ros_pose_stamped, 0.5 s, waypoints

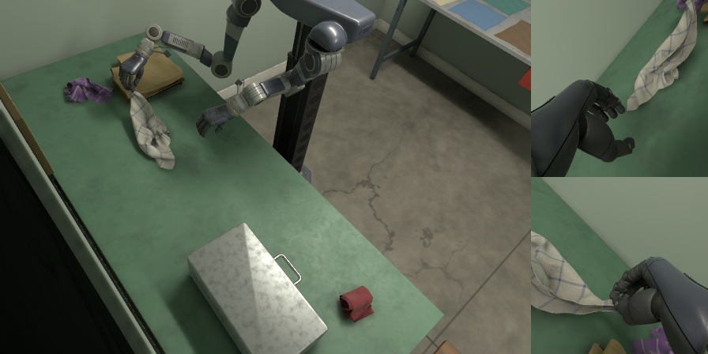R 537 -352 933, 32 11 -94, 89 31 34, 0, tips 16 50 120, 23 55 124, 3 56 124, -13 52 122, -28 54 110. L 423 34 956, 19 -10 -98, -86 45 -22, 39, tips 15 -20 124, 21 -74 125, 4 -74 125, -13 -74 121, -27 -77 109. Base. Camera 982 871 2041, -44 -40 -80, -76 64 10
right_pose: {position: {x: 0.5369, y: -0.3520, z: 0.9326}, orientation: {x: 0.570, y: 0.803, z: 0.142, w: 0.101}}
right_gripper: {position: 0.0000}
right_thumb: {thumb_x: 0.0157, thumb_y: 0.0498, thumb_z: 0.1199}
right_index: {index_x: 0.0227, index_y: 0.0552, index_z: 0.1245}
right_middle: {middle_x: 0.0032, middle_y: 0.0557, middle_z: 0.1241}
right_ring: {ring_x: -0.0126, ring_y: 0.0516, ring_z: 0.1218}
right_little: {little_x: -0.0280, little_y: 0.0537, little_z: 0.1096}
left_pose: {position: {x: 0.4232, y: 0.0338, z: 0.9562}, orientation: {x: -0.515, y: 0.850, z: -0.096, w: 0.056}}
left_gripper: {position: 0.0393}
left_thumb: {thumb_x: 0.0151, thumb_y: -0.0197, thumb_z: 0.1244}
left_index: {index_x: 0.0209, index_y: -0.0740, index_z: 0.1254}
left_middle: {middle_x: 0.0042, middle_y: -0.0742, middle_z: 0.1253}
left_ring: {ring_x: -0.0127, ring_y: -0.0744, ring_z: 0.1214}
left_little: {little_x: -0.0273, little_y: -0.0767, little_z: 0.1094}
base: {forward: 0.0000, left: 0.0000, turn_left: 0.000}

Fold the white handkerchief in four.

right_pose: {position: {x: 0.5375, y: -0.3530, z: 0.9318}, orientation: {x: 0.570, y: 0.803, z: 0.143, w: 0.100}}
right_thumb: {thumb_x: 0.0185, thumb_y: 0.0649, thumb_z: 0.1123}
right_index: {index_x: 0.0198, index_y: 0.0424, index_z: 0.1189}
right_middle: {middle_x: 0.0040, middle_y: 0.0494, middle_z: 0.1213}
right_ring: {ring_x: -0.0126, ring_y: 0.0515, ring_z: 0.1218}
right_little: {little_x: -0.0280, little_y: 0.0536, little_z: 0.1096}
left_pose: {position: {x: 0.4643, y: -0.0418, z: 0.9367}, orientation: {x: -0.539, y: 0.840, z: -0.054, w: 0.032}}
left_gripper: {position: 0.0326}
left_thumb: {thumb_x: 0.0151, thumb_y: -0.0251, thumb_z: 0.1245}
left_index: {index_x: 0.0209, index_y: -0.0696, index_z: 0.1254}
left_middle: {middle_x: 0.0042, middle_y: -0.0716, middle_z: 0.1253}
left_ring: {ring_x: -0.0127, ring_y: -0.0731, ring_z: 0.1213}
left_little: {little_x: -0.0273, little_y: -0.0760, little_z: 0.1094}
